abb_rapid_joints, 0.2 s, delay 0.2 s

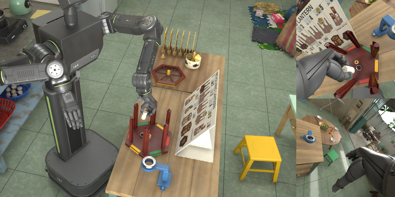R joints 167 77 -146 129 -101 81 -114, 432 -341 1199, 0 0 -100, 94 -34 -1, 81, tips 13 -10 103, 18 89 104, 3 90 105, -11 90 102, -24 88 86. L joints 110 7 -123 84 100 -70 115, 528 -3 1027, -27 -25 -93, -68 -64 37, 17, tips 13 -24 104, 18 -53 105, 3 -54 105, -10 -49 102, -24 -51 91. Torso joints 792. Base. Camera 1157 -877 2102, -43 61 -67, 79 62 6
T_ROB_R: MoveAbsJ [166.5,76.9,-146.0,128.8,-100.7,81.4,-114.1], vmax, fine, tool0;
T_ROB_R: g_MoveTo 80.6;
T_ROB_R: Set_thumb [12.6,-10.4,103.3];
T_ROB_R: Set_index [17.7,89.0,104.3];
T_ROB_R: Set_middle [3.3,89.6,105.3];
T_ROB_R: Set_ring [-10.5,89.9,102.2];
T_ROB_R: Set_little [-23.7,87.9,85.8];
T_ROB_L: MoveAbsJ [110.1,7.0,-122.6,84.4,100.1,-69.9,114.7], vmax, fine, tool0;
T_ROB_L: g_MoveTo 17.0;
T_ROB_L: Set_thumb [13.1,-23.9,104.4];
T_ROB_L: Set_index [17.5,-53.3,104.8];
T_ROB_L: Set_middle [3.5,-53.9,105.4];
T_ROB_L: Set_ring [-10.4,-48.6,102.3];
T_ROB_L: Set_little [-23.5,-50.7,91.5];
Set_torso [792.5];
Set_base [0.0,0.0,0.0];

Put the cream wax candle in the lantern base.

T_ROB_R: Set_thumb [12.5,-10.3,103.3];
T_ROB_L: MoveAbsJ [108.9,6.5,-123.7,84.7,98.2,-68.7,116.3], vmax, fine, tool0;
T_ROB_L: g_MoveTo 1.9;
T_ROB_L: Set_thumb [13.2,-28.6,103.4];
T_ROB_L: Set_index [17.8,-49.7,104.0];
T_ROB_L: Set_middle [3.3,-50.8,103.7];
T_ROB_L: Set_ring [-10.4,-48.9,102.3];
T_ROB_L: Set_little [-23.5,-51.5,91.5];
